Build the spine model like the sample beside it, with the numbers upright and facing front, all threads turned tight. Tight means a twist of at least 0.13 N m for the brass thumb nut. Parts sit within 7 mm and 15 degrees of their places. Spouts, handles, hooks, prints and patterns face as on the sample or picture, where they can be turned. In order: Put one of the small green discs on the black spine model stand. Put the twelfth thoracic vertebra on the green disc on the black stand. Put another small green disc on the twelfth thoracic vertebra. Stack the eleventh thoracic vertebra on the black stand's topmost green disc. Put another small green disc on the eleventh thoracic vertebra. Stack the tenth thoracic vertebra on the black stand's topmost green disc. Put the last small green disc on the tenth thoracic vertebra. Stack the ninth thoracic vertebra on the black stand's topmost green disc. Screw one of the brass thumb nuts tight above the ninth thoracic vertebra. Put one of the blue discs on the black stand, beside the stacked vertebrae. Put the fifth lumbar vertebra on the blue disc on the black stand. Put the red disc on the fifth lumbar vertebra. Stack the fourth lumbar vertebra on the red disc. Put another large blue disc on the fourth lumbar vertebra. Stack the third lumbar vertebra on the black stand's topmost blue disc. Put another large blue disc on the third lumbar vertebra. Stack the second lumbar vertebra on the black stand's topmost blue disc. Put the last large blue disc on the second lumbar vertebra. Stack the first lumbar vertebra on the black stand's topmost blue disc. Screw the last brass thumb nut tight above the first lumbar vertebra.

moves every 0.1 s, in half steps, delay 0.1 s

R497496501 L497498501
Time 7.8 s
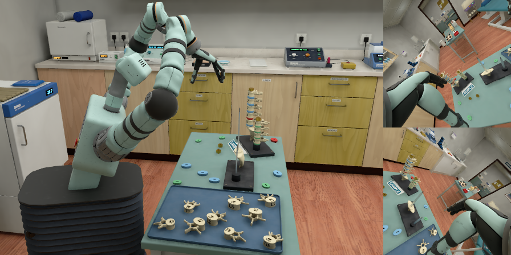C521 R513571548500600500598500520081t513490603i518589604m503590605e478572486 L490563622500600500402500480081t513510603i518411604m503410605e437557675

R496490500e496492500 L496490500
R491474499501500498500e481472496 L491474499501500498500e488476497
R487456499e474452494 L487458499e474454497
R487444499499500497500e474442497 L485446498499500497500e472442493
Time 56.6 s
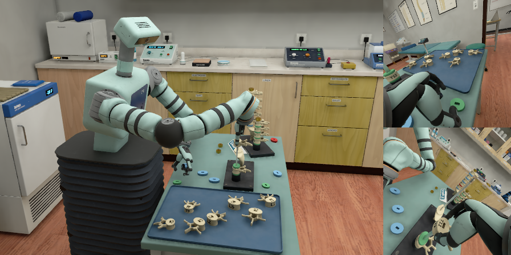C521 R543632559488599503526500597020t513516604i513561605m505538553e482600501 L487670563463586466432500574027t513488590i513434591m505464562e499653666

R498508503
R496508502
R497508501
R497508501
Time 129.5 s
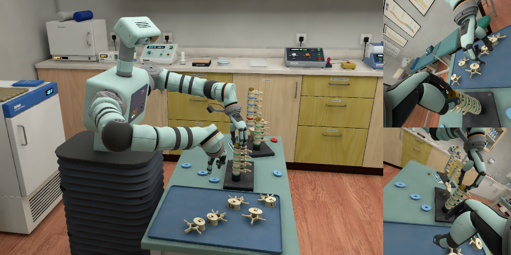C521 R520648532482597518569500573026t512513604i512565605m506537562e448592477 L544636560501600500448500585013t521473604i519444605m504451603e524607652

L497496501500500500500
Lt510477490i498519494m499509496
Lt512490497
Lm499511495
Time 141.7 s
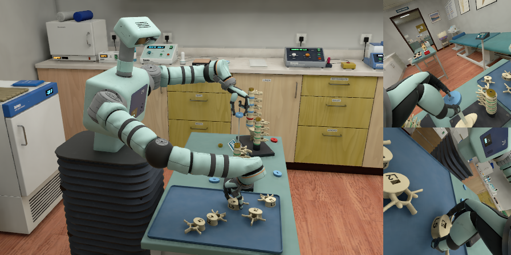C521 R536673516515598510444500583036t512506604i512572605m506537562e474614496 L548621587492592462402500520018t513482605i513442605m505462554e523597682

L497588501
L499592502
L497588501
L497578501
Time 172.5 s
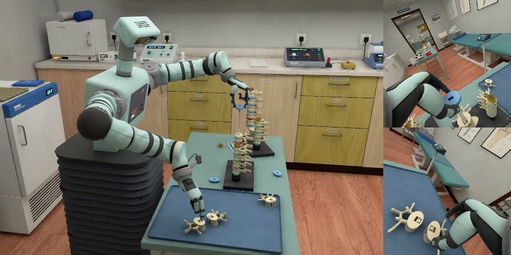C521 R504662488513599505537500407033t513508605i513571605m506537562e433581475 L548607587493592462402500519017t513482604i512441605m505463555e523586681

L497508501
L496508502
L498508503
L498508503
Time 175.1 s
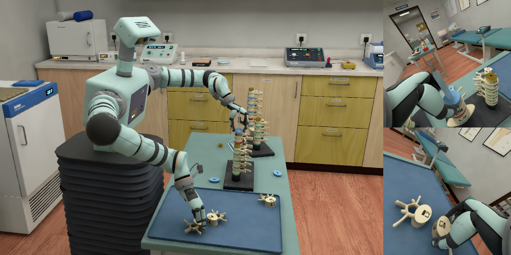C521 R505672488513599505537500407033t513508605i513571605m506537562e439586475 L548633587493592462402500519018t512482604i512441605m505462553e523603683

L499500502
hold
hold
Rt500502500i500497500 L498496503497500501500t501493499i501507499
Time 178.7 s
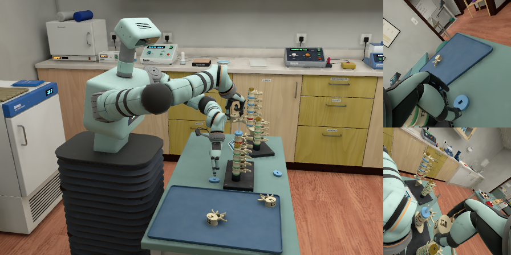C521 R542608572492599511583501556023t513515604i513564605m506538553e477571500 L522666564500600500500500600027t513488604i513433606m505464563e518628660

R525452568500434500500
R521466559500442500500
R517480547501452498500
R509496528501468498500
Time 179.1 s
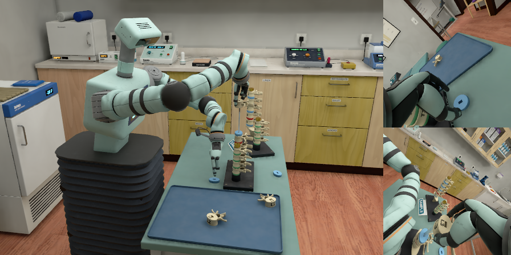C521 R547600585487599507550501586023t513515604i513564605m506538553e489574515 L522666564500600500500500600027t513488604i513433606m505464563e518628660

R504508514501484498500
R500506504
hold
R498498499498500499500
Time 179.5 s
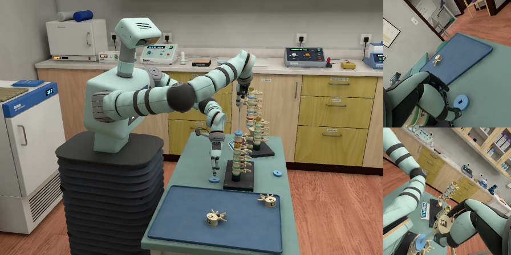C521 R548602587487599506544500590023t513515604i513564605m506538553e491576517 L522666564500600500500500600027t513488604i513433606m505464563e518628660

R497498501
R497498501
R497500498502504504500e501496503
R497504498503508506500
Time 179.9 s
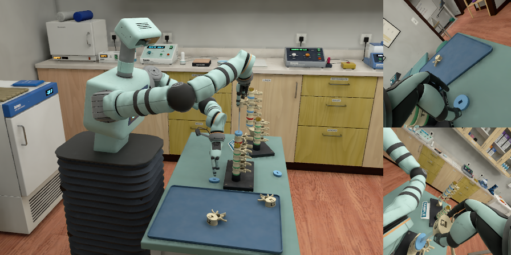C521 R548602587486599507545500589023t513515604i513564605m506538553e490575517 L522666564500600500500500600027t513488604i513433606m505464563e518628660

R497506498
R497510501500502500500
R499508502
R499508502
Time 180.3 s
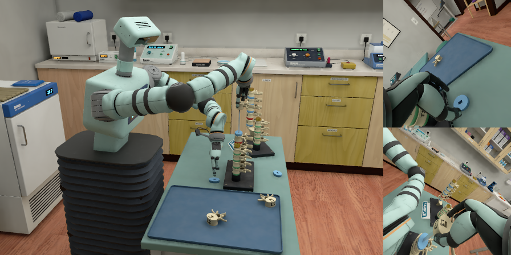C521 R548605586485599508547500588023t513515604i513564605m506538553e490576517 L522666564500600500500500600027t513488604i513433606m505464563e518628660

R497508501
R497508501
R497508501
R497508501
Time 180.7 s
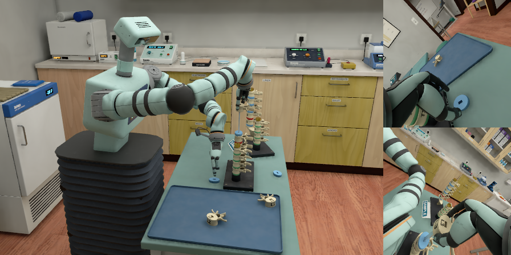C521 R548607586485599508547500588023t513515604i513564605m506538553e490578516 L522666564500600500500500600027t513488604i513433606m505464563e518628660

R498508499
R497508501
R499504502
R499500502
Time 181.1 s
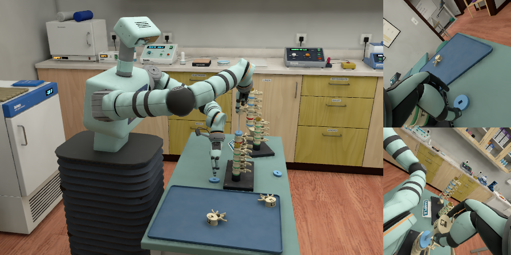C521 R548609586485599508547500588024t514515604i513564605m506538553e490579516 L522666564500600500500500600027t513488604i513433606m505464563e518628660

hold
hold
R497514501 L498508499
R497530501 L498522499
R497542501 L500534500
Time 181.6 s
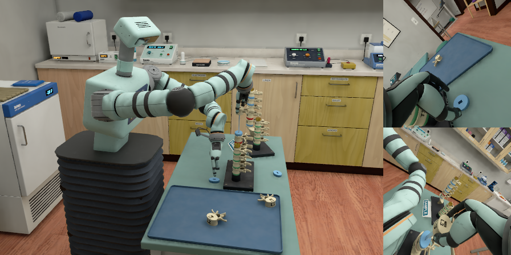C521 R548612586485599508547500588024t514515604i513564605m506538553e490581515 L522668564500600500500500600027t513488604i513433606m505464563e517629659

R497546501502500501500 L500538500
R498538499504500509500 L497530501
R501524498509500517500 L497518501
R501516498511500520500
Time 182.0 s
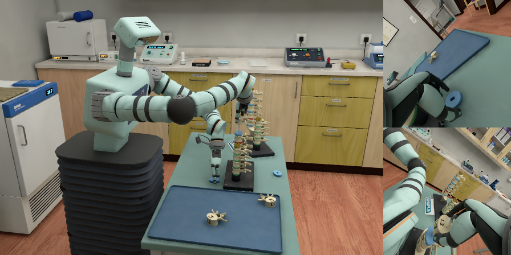C521 R548622586478597511547500588024t513515604i513564605m506538553e491587515 L522676563500600500500500600027t513488604i513433606m505464563e515633659

R500518500510500519500t500518496
R500524500506500513500
R500530500503500506500
R498526499
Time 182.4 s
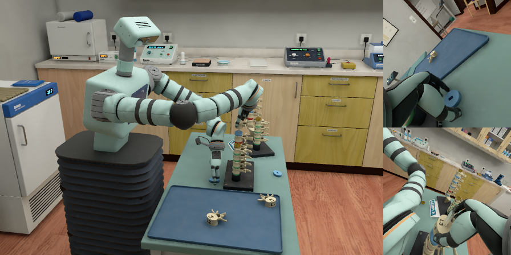C521 R548626586469594516547500588024t513515604i513564605m506538553e492592517 L522676563500600500500500600027t513488604i513433606m505464563e515633659

R498518499 Li500500499
hold
R497500501
hold
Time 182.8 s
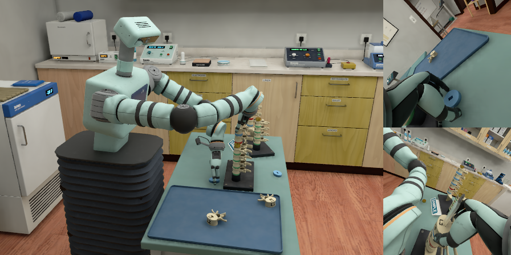C521 R548630586468593516547501588023t513515604i513564605m506538553e492594517 L522676564500600500500500600027t513488604i513433605m505464563e515633659

hold
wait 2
L498498499
hold
Li500500501
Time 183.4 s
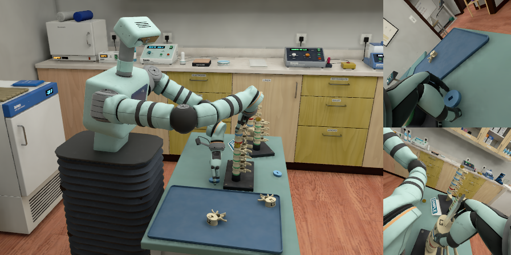C521 R548630586468593516547501588023t513515604i513564605m506538553e492594517 L522676563500600500500500600027t513489604i513434605m505464563e515633659

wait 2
R499498502502500501500t500509499i501491499 L498498499499500502500t500495500i500505500
Rt501500500i500499500
Rt500499500i500501500 L499500502t500495500i500505500
Rt500499500i500502500 Lt500496500i500505500
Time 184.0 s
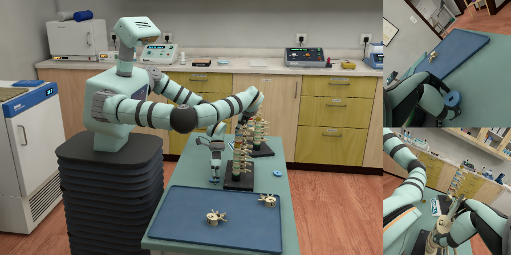C521 R548630586468593517547500588026t513513605i513566605m506538553e492594517 L522676563499600500500500600022t513485604i513437605m505464563e515633659

R497498501t500499500i500502500 Lt500496500i500505500
R498494499t500498500i500503500 Li500505500
R499482495t500496500i500504500 L499500502502500501500i500504499
R499468486499496497500i500503500m500500501 Lt500492499i501511498m500500498
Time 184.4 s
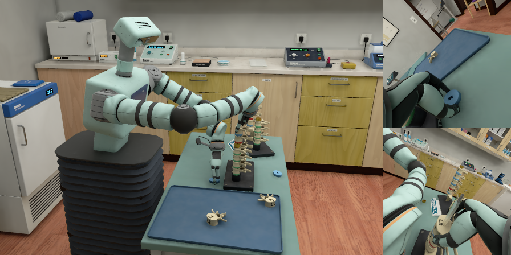C521 R548629586468593517547500588029t513511605i513569605m506538553e492594517 L522676563499600500500500600018t513482604i513438606m505464563e515633659

R503460455497486494500i500501500m500499505 Lt501485497i502517496m500500497
R502460425495476493500 Lt501483495i502518495
R492472403496470491500m500499506e490500481 Lt501482495i502518495m500500497
R479488393495468488500m500500505e482520467 L497496501t501482495m500500497
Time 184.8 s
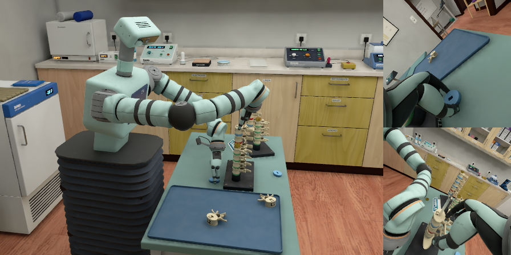C521 R549622570471595510532500595032t513509605i513570605m506536558e490591513 L522676563498600500500500600016t513481604i512441605m506464559e515633659

R462506395495470485500e468528447 L499482502499498497500
R446518402495474485500 L502460504499494497500m500500497
R433528408496476486500m499500501 L505430512501484498500t501484496i503517496
R428536412497478485500 L506404517500474500500
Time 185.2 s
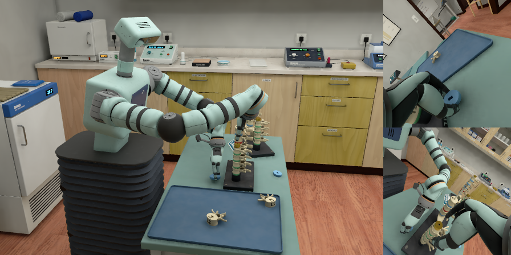C521 R539626548482598502512500599032t513509605i513570605m506537561e480597498 L523668564500600500493500600016t513481604i512441605m506464556e517629661

R429544415498480487500 L513392521500464500500t501485496i503515496m500500498
R434548415500478488500m500500501 L516390523500456500500t501486497i502514496m500500498
R443552411499478490500 L518394524500452500500t501488498i501512497
R451554409498478492500 L521396524500450500500t501489498i501511498m500499498
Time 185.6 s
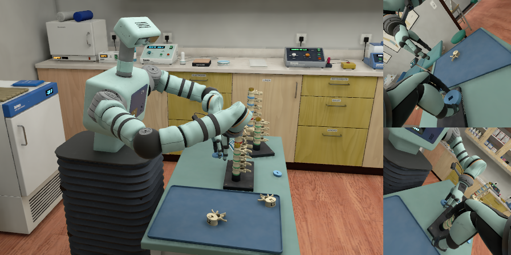C521 R525636528492600500497500600032t513509605i513570605m505536562e463603485 L526644569500600500462501593016t513481604i513441605m506464554e523614664

R458556409500476493500 L523398520502446501500t501489498
R465558408501476494500 L524400519502442501500t501490498i501509498
R472562409500476496500 L528404516500440500500t501492498i501508498e506412482
R476562414499478495500 L530410515500438500500t501494499i501506499m500500501e500412477
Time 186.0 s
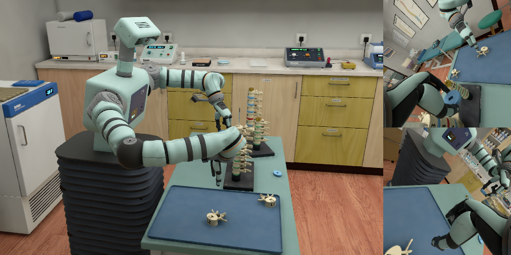C521 R518650507498600500479499598032t513509605i513570605m505536563e455608481 L532623573500600500427500568017t513481605i513441606m506463553e526594662

R482556432498482496500 L533414519500434500500t500496499i500505499m500500502
R487548451498486499500 L536420526500434500500t500492499i500507499
R493534473498490499500 L542430536500440500500t500491498i501509498m500500501
R495522488 L544444544500446500500t501489498i502510498m500500499
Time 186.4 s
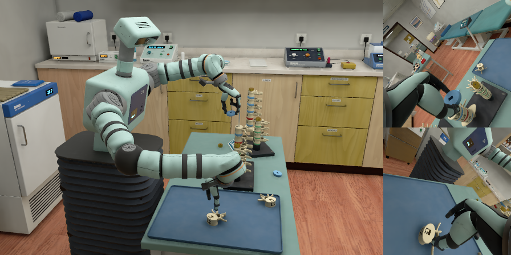C521 R516661495500600500468500595032t513509605i513570605m505536563e454612482 L541606578500600500403500526017t513481605i512441606m506463554e523573659

R497508498 L538466543500456500500t501491498i502509498
R499500502 L529490538501470498500t500492498
L515508525501484498500
L505514512500494500500t501489498i501510498
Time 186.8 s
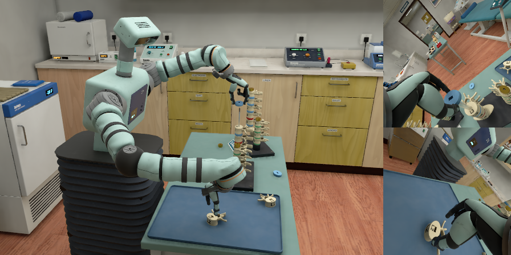C521 R516663494500600500468500595032t513509605i513570605m505536563e454613482 L548603586500600500400500501017t513481604i513441606m506463553e522567661

R498496503 L500508504500498500500t501487497i501512497
Lt501485497i501514497
L496498502
L498498503t501487497
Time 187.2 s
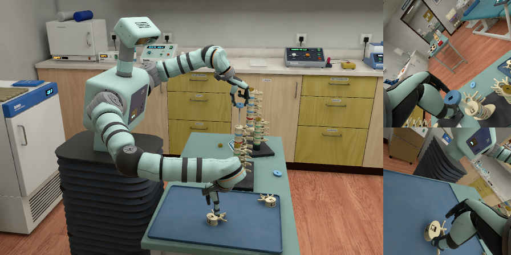C521 R516663494500600499468500595032t513509605i513570605m505536563e454613482 L548604586500600500400500500016t513481604i512441606m506463553e522568661

Lt501489498i502512497
Lt501492499i502509498
L498498503t500494499i501507498
Lt500494499i500505499m500500501
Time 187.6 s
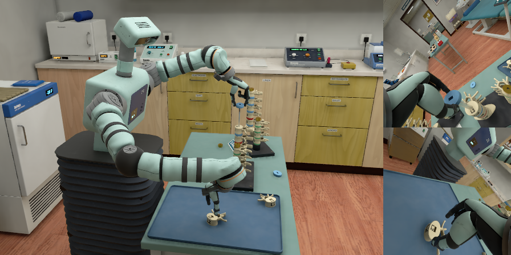C521 R516663494500600499468500595032t513509605i513570605m505536563e454613482 L548604586500600500400500500017t513482605i513441606m506463553e522568661

Lt500495499i500504499m500500502
Lt501492499i501507499m500500503
Lt501491498i501508498m500500501
Lt501490498i502509498
L499498506498500499500i501509498m500500498
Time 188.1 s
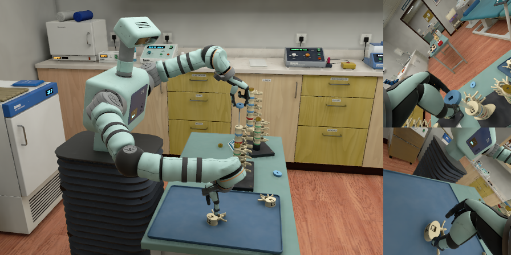C521 R516663494500600499468500595032t513509605i513570605m505536563e454613482 L548604586500600500400500500017t513481605i512441605m506463555e522568661

L498500508496502500500t500490498i501510498
L499502506496502500500t500487497i501513497
L498506503496502500500t501487497
L496508502t501488497m500499499
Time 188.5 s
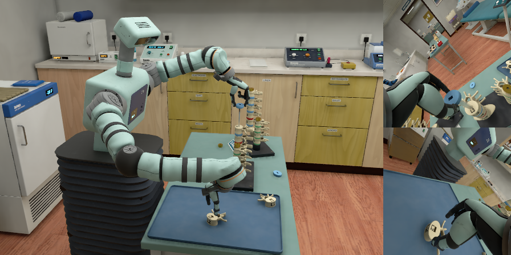C521 R516663494500600499468500595032t513509605i513570605m505536563e454613482 L548606587500600497400500502016t513481604i512441605m506463554e522570663

L498508503500500500500i502512498
L499508502
L499508502t501489498i502511498e505518496
L498508503t500491499i501510498
